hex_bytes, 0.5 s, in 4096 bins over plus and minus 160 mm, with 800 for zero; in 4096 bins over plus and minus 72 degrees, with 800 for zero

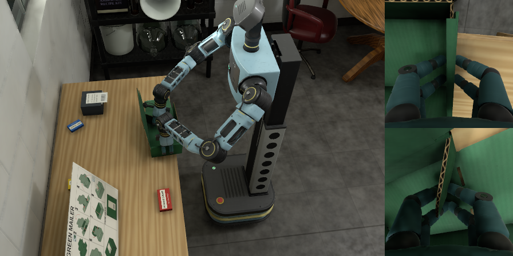R -172 1596 1346, -12 99 -10, 16 12 98, 0, tips 19 -9 129, 19 3 127, -19 4 129, -19 -5 130. L -118 1573 1156, 0 100 0, 19 0 -98, 9, tips 19 14 128, 19 -11 128, -19 -11 127, -19 14 128. Base. Camera 2395, 0 77 64, 100 -1 0

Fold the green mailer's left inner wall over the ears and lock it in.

800800800800800800FFF8008008008008008008008008008008008007F57585808028077FFC6F80084081980078C81980079381A80084E818800800800
